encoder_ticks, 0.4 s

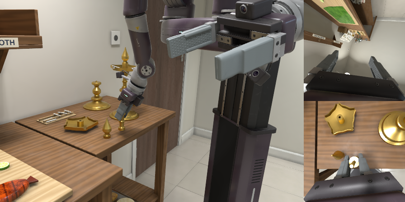R joints -28 40 87 72 -137 37 32, 273 -181 78, 34 -29 -90, -68 -74 -2, 27. L joints 84 24 44 122 -73 -75 -3, 294 429 376, 94 13 -31, -18 98 -13, 94. Torso joints 924. Base. Camera 447 713 403, -31 -91 -28, -95 30 5
1734,2503,3036,2866,490,2473,2409,27,3003,2321,2554,3433,1216,1197,2018,94,924,0,0,2048

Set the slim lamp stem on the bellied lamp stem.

1869,2258,2974,3102,497,2434,2298,17,3002,2320,2554,3433,1217,1197,2018,94,924,0,0,2048
